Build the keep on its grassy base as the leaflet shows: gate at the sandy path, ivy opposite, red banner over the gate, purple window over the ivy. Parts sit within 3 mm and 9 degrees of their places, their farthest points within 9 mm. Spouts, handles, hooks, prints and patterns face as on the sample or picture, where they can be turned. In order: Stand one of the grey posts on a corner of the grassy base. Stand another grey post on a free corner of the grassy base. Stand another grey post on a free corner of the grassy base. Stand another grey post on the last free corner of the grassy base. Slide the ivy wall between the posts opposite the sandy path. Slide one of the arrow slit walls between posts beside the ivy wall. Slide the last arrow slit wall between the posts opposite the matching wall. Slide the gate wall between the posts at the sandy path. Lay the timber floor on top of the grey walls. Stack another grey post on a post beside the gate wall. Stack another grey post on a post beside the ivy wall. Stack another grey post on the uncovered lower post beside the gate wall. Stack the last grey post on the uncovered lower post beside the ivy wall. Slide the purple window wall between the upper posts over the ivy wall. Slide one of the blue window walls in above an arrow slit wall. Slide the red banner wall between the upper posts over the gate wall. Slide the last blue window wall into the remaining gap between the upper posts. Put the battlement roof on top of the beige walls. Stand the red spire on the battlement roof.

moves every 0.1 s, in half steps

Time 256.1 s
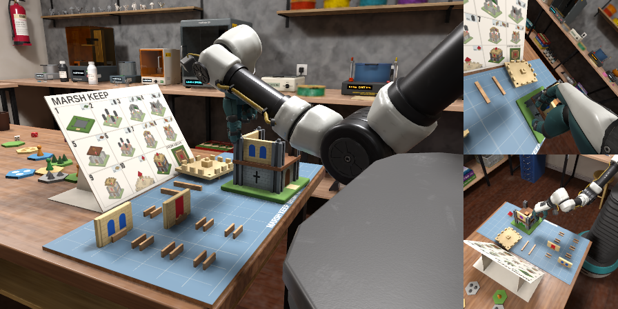C515 R502543451501600501503499600024t515527624i524566625m507566625r490541565l479539559e548528371

R463504464499464502500
R461504463500464500500r500499501
R463506464500464500500
R460504465499462502500
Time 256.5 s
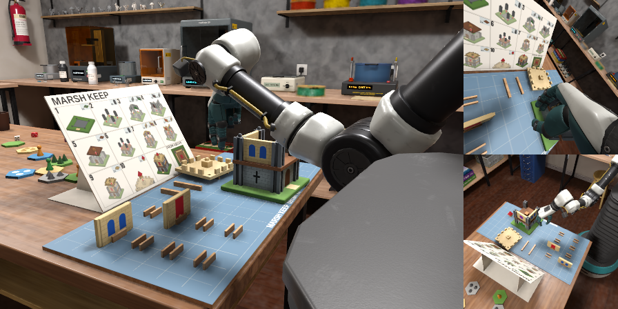C515 R493545444501600501475500597024t515527624i524566625m507566625r490540566l479539559e547531367

R462506466499464502500
R462506466499464502500
R463506464500464500500
R461506463500464500500
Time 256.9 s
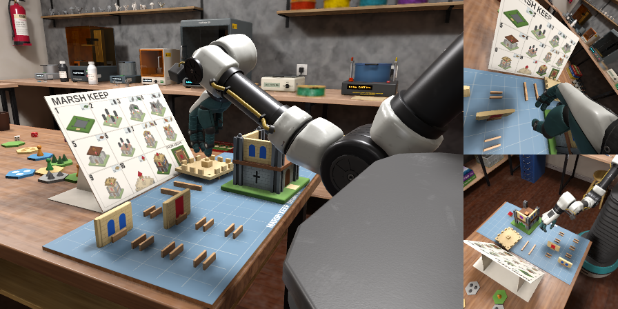C515 R485547437501600501449500586024t515527624i524566625m507566625r490540566l479539559e546532363

R463508464500464500500
R464510466499464502500
R466514467499464502500
R467522469499462502500
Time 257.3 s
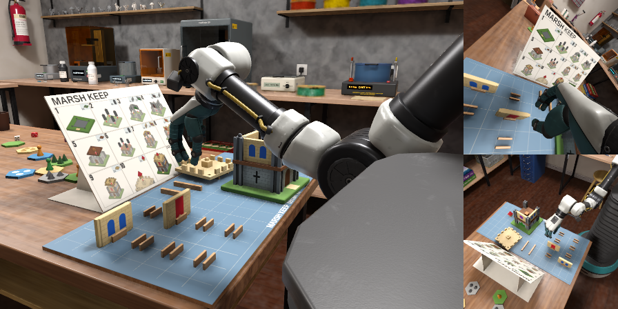C515 R477550430500600500428500569024t515527624i524566625m507566625r490540566l479539559e544533360

R469528472500464500500
R476532476500464500500
R482536482499466502500
R493534489499476502500
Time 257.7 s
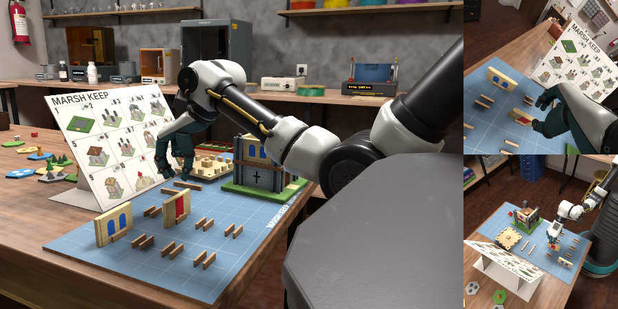C515 R472558426500600500413500548024t515527624i524566625m507566625r490540566l479539559e545533360

R497528495500486500500
R499514498500492500500
hold
R501496498
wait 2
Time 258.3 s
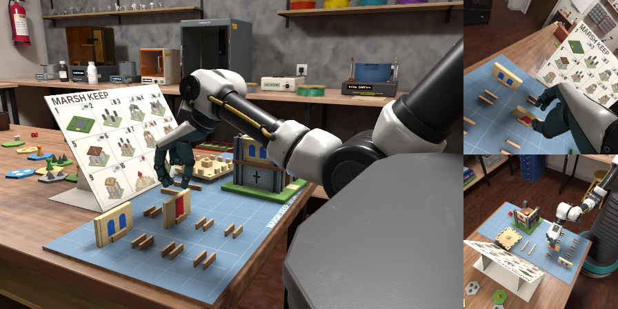C515 R472562426500600500410500544024t515527624i524566625m507566625r490540566l479539559e546534360

hold
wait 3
R501508498
R501522496
R501532496
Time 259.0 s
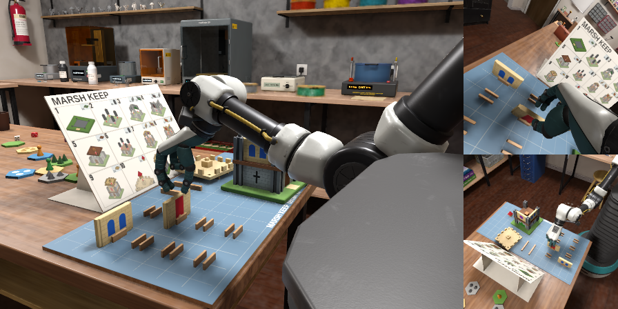C515 R472565426500600500410500544024t515527624i524566625m507566625r490540566l479539559e546534360

R501536496
R501528498
R501518498
hold
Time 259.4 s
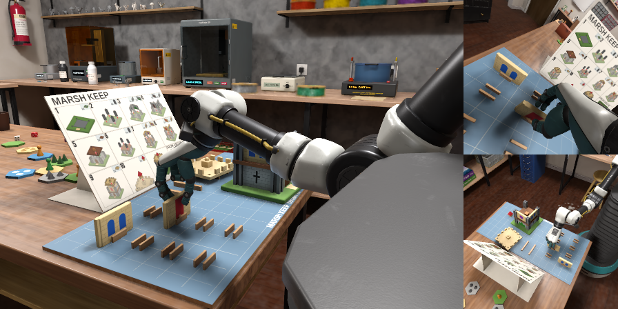C515 R472571426500600500410500544024t515527624i524566625m507566625r490540566l479539559e547535359

R501500496
hold
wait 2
Rt500505500i500495500m500490500
hold
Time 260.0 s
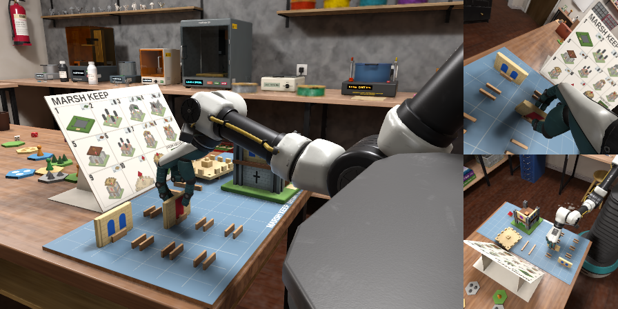C515 R472571426500600500410500544022t515528624i524565625m507565625r490540566l479539559e547535358

Rt500505500i500495500m500495500
Rt500504500i500495500
Rt500504500i500495500
Rt500504500
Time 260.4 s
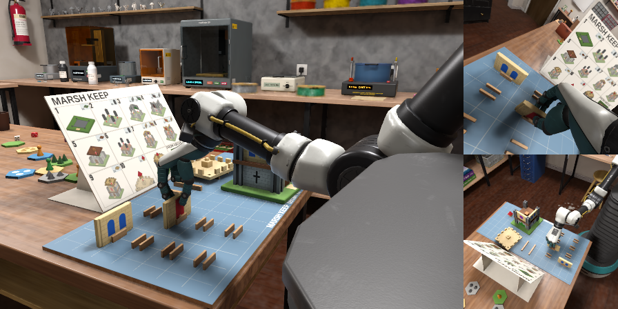C515 R472571426500600500410500544010t515534624i524559626m507560625r490540566l479539559e547535358

Rt501511497i499495498m499494498r500500499l500501499
Rt502521491i498490495m499489495r500500497l501500498
R501484498t503523490i497488495m499488495l501500497
R501462498t502519492i498490496m499490496r500500497l501500497
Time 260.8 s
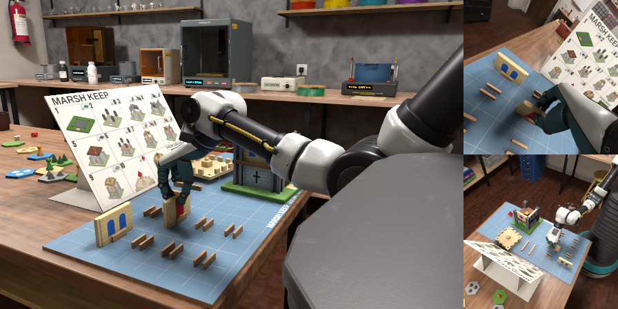C515 R472571425500600500410500544006t515537624i524558625m507558625r490540564l479539557e547535358

R502434501502502499500m499490496r500500497
R506408502t502518493r500500497l500500498
R515396506502502499500t502517494r500500497l500500498
R530394517505502497500i498490497r500500497l500501498
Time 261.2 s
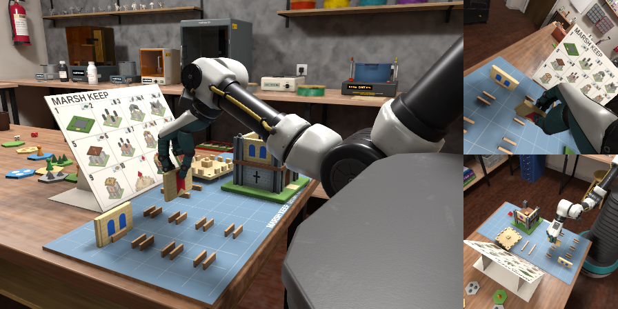C515 R473554427500600501411500545006t515536624i524558625m506558625r490540560l479539555e546533362

R550410529505502497500t502516494i498491497m500491496l500501498
R567428543503504497500m500492496r500501498l500501498
R579450551503504497500t501515495i498492497m499493497l500501498
R585462552t501514495i499493497m499493497r500501498
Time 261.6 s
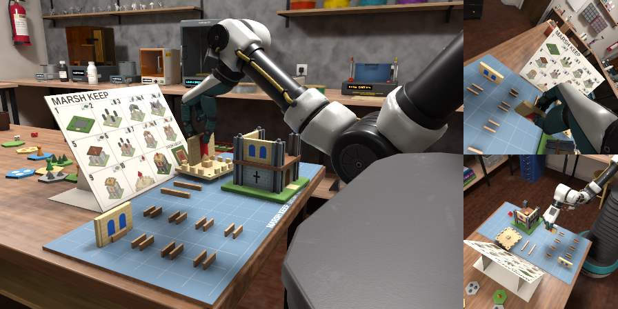C515 R487539436503600505412500547006t515536624i523557625m507557625r490540558l479540552e554529373

R588470553504502499500r499501499l500501499
R588472555505504497500i499493498l500501499
R588474555503504497500r500502499
R588474555503502497500
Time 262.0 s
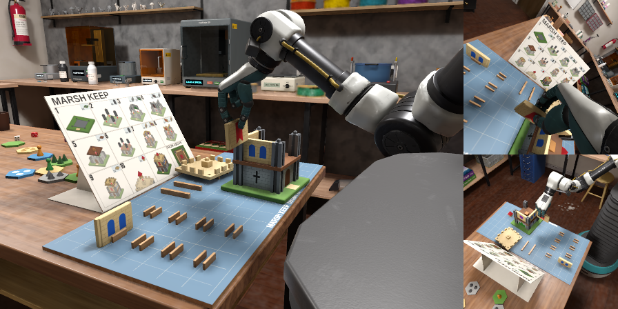C515 R506534449504600507413500549007t515536624i524558625m506558625r490542557l478542551e576523385

R586474555504502499500
R588474555504504499500t501513496
R588476553505504497500
R585480552505502497500t501512496
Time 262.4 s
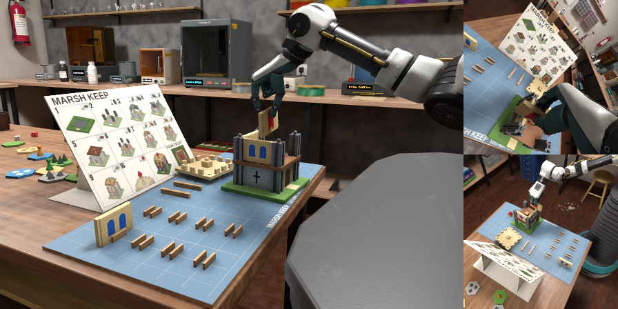C515 R526529461506599510414500551007t515535624i524557625m506557625r490543556l478542551e598509393

R569492543504502499500i499494498m500494497
R544508528502502499500t501512496
R522516511t501511496
R508508502
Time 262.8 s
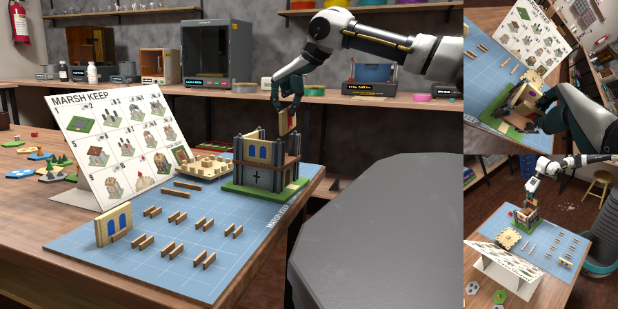C515 R536531468507599511415500552007t515535624i524557625m507557625r490543556l478542551e608500395

Ri499495498
hold
Rt501514496i499494498
Rm499493497
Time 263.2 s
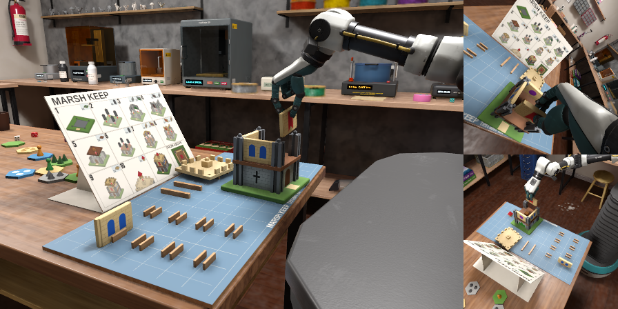C515 R536531469507599512415500552007t515535624i524557625m507557625r490543556l478542551e608500395

Rt501515495i498493498
Ri498493497
Rt501513496
hold
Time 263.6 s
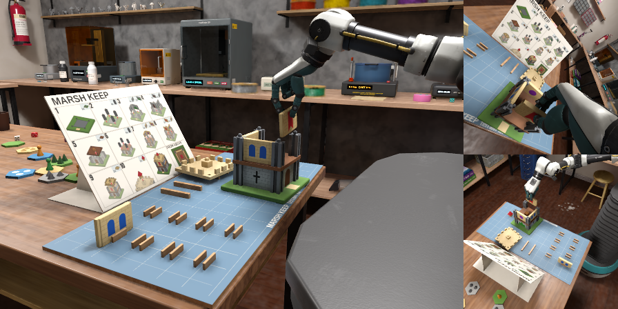C515 R536531469507599512415500552007t515536624i523558625m506558625r490543556l478542551e608500395

Rt501512496i499494498
R501496498501500502500
R501498498505498506500
R501502496505498504500
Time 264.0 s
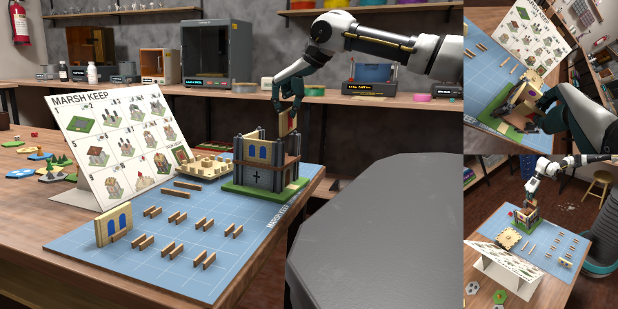C515 R536532469505599513414498552007t515535624i523558625m506557625r490543556l478542551e610499394

R499504496
R499506498
R499510498
R501508498
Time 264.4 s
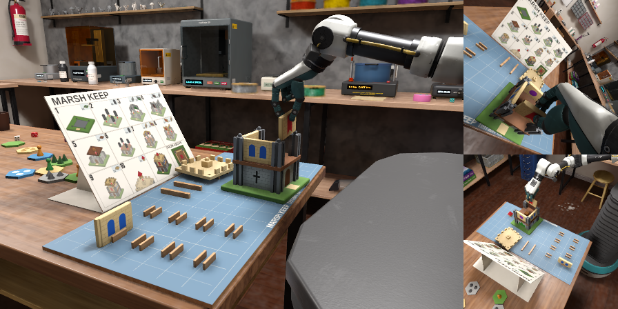C515 R536534469505599514414497551007t515535624i523558625m506557625r490543556l478542551e610500394

R501506496
R499502496499500502500
R498500493
R499498496498500501500
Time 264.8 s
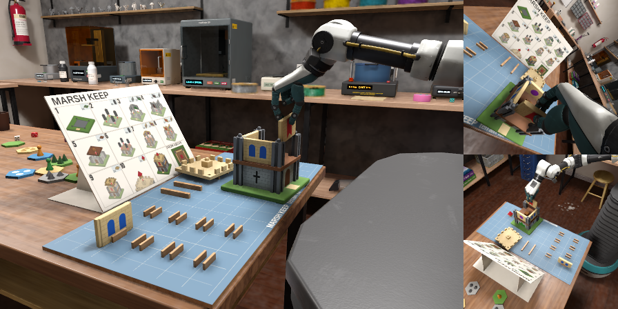C515 R536536468504599514414496551007t515535624i523558625m506557625r490543556l478542551e611501393

R501496498495500503500
R502498501492500506500
R503498503489500507500
R505500506489500507500
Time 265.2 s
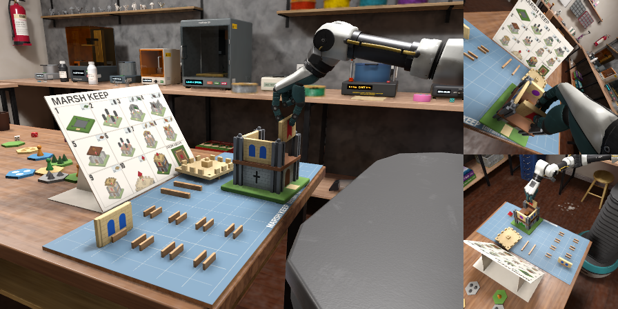C515 R537536469500600508414496552007t515535624i523558625m506557625r490543556l478542551e610500394

R505502506490500505500t500512496
R503512503493500504500
R501522498
R501536498
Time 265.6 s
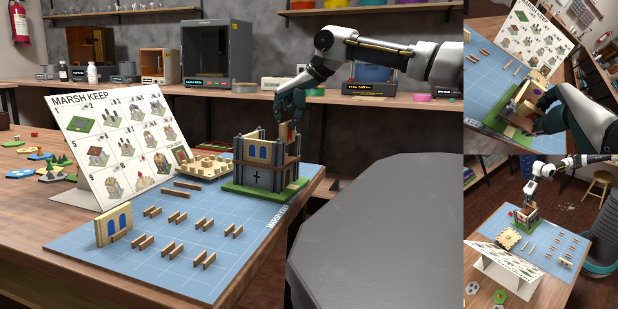C515 R537540470497600502414496552007t515535624i523558625m506557625r490543556l478542551e608501394

R501546498
R499544498
R501528498
R501512496
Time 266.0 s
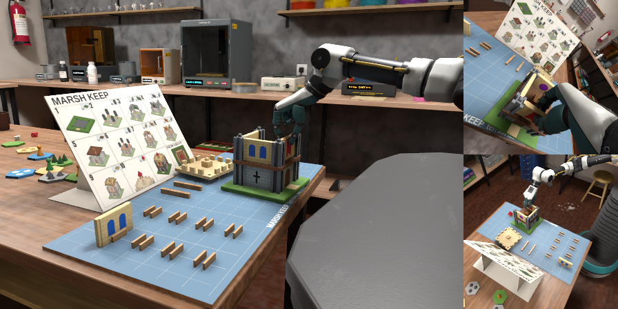C515 R537549470497600503414496552007t515535624i523557625m506557625r490543556l478542551e606507392

R501502496
R499498498
hold
R501498498
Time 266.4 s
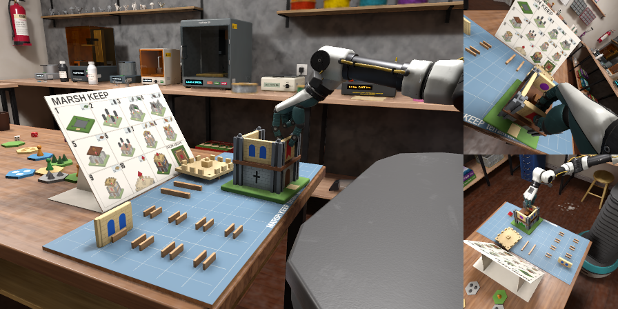C515 R537550470497600503414496552007t515535624i523557625m506557625r490543556l478542551e606507392

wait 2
Rt500506498i500497499m500497498
R501494498t500499500i500499500m500499500
R501490498t500498500i500502500m500502500
R499482498t500496500i500504500m500504500
R499464496t500493500i500508500m500509500r500499502l500499501
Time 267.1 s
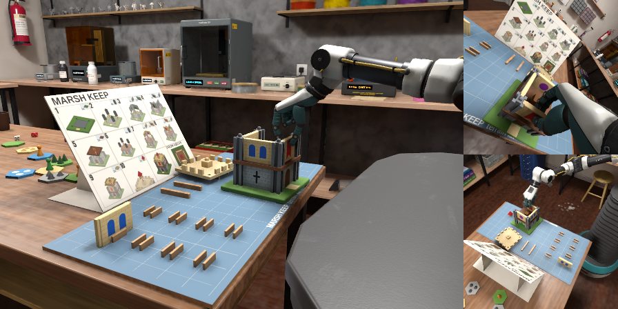C515 R537549470497600503414496552012t515533624i523559625m506559625r490543556l478542551e606506392

R496450493m500507500r500497503l501498505
R473446477t500497500r500498506l500499504
R445452461500498500500r500499504l501498504
R424470448r500500503l500499504
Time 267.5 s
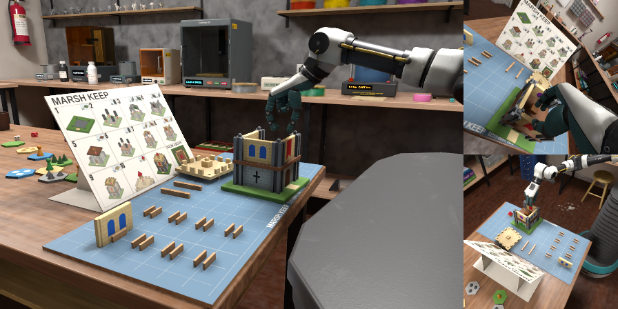C515 R531539466497600503414496551024t515527624i524566626m506566625r490540561l478540555e605505393

R413486441498498499500r500500502l501499504
R410494438r500500502
R412496438500498500500r500500502
R414496439500498500500r500500502l500500501
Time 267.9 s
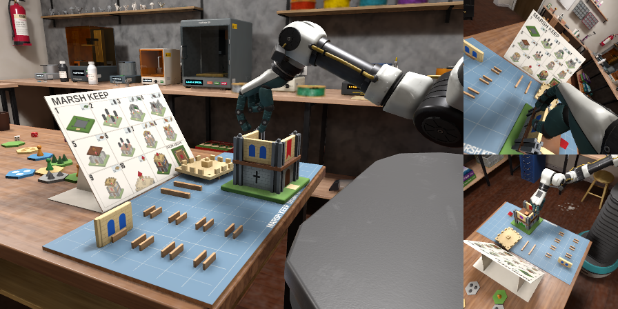C515 R512537453497600502414497550024t515527624i524566626m506566625r491540564l479539559e588519388

R412496438r500500502
R412496438499496498500
R412496438
R412496438
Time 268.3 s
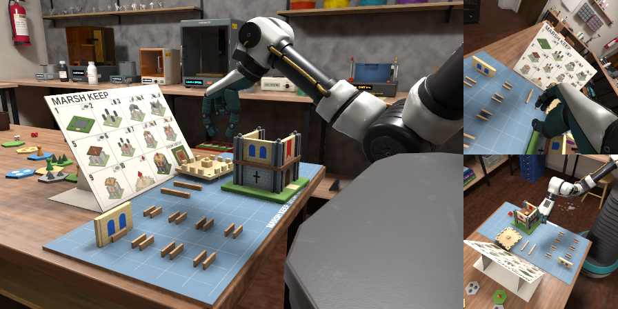C515 R493537440498600501413498548024t515527624i524566626m506566625r491540566l479539559e564527379

R414498439500498500500
R412496438
R412496438500498500500
R412496436501498498500
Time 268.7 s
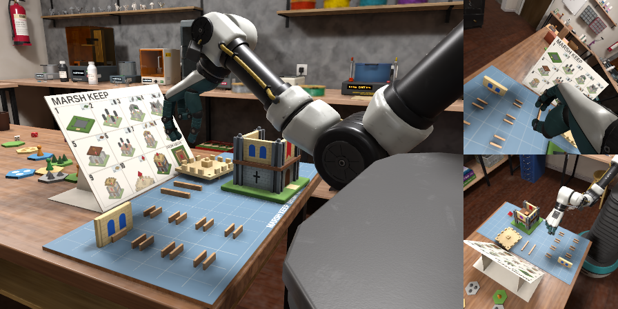C515 R474537427498600501412498547024t515527624i524566626m506566625r491540566l479539559e542529366

R414498439501498498500
R414502439500498500500
R417510442500498500500
R422532446500498500500
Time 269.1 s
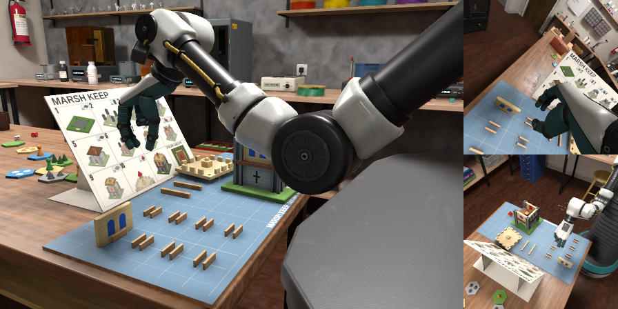C515 R455539415499600500411499546024t515528624i524566626m506566625r491540566l479539559e527524353

R436556454500498500500
R456576466500498500500
R475582480
R488572490
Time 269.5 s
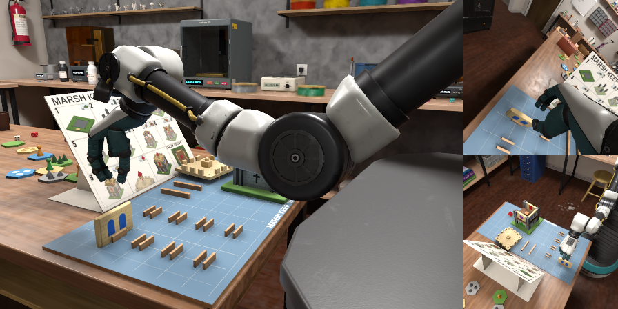C515 R444554408500600500411500545024t515528624i524566626m506566625r491540566l479539559e524524347

R497552495
R501526496500498500500
R501506498
hold
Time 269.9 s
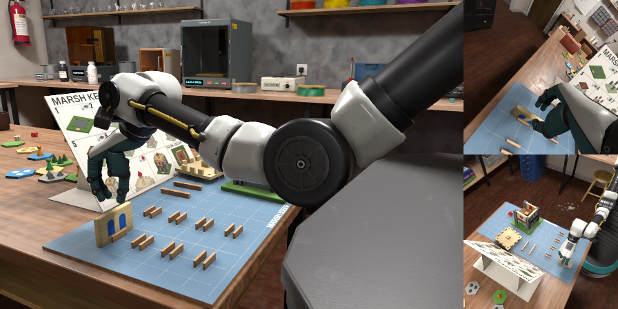C515 R444562407500600500410500544024t515528624i524566626m506566625r491540566l479539559e525526346

hold
hold
R501508496
R501520496
R501532496
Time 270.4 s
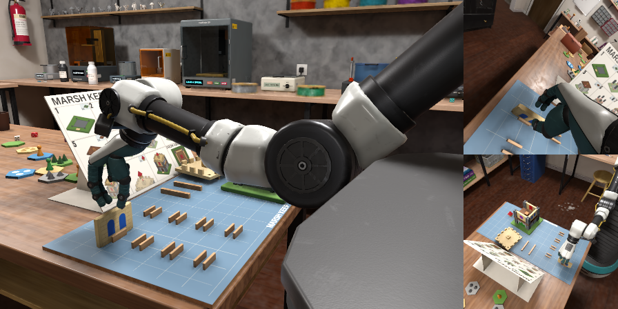C515 R444565407500600500410500544024t515528624i524566626m506566625r491540566l479539559e525526346

R501534498
R501528498
R501518498
hold
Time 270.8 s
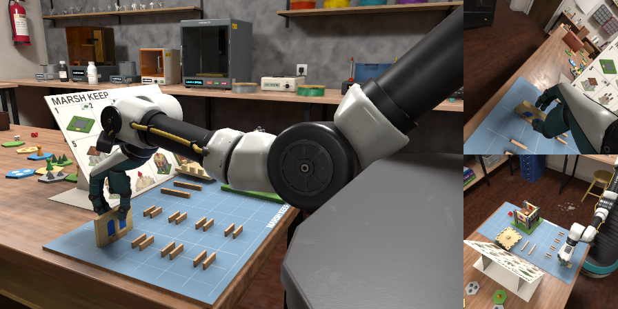C515 R444571407500600500410500544024t515528624i524566626m506566625r491540566l479539559e526527346

R501500498
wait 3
Rt500505500i500494500m500495500
hold
Ri500494500m500495500
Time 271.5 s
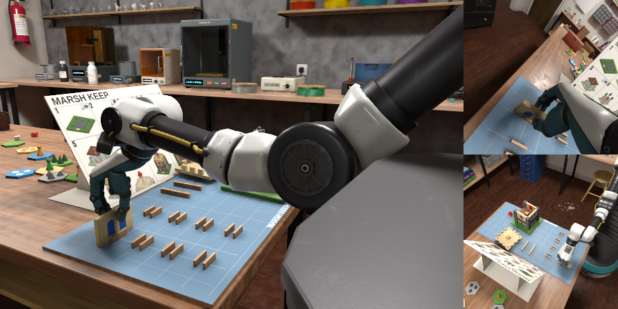C515 R444571407500600500410500544016t515531624i524562626m506563625r491540566l479539559e526527346

Rt500504500i500494500m500495500
Rt500504500m500495500
Rt500504500
Rt501504499i499496499m500498499
